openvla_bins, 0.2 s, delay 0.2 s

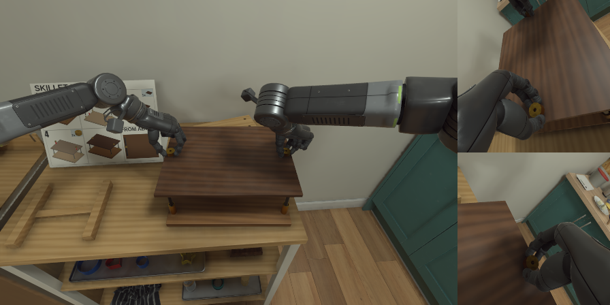R 164 -5 635, -1 72 70, 81 -41 43, 18, tips 15 30 124, 24 63 125, 6 63 125, -10 43 56, -22 41 51. L -169 -4 633, 0 72 69, -96 19 -21, 17, tips 16 -31 124, 24 -63 125, 5 -64 125, -10 -42 56, -22 -42 51. Base. Head 0 44. Camera 1128, 0 -72 -69

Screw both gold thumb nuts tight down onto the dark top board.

128 128 128 129 131 131 7 128 127 128 128 128 128 128 128 128 128 128 128 128 128 128 128 128 128 128 130 130 5 128 127 128 128 129 127 128 128 128 128 128 128 128 128 128 128 128 128 128 128
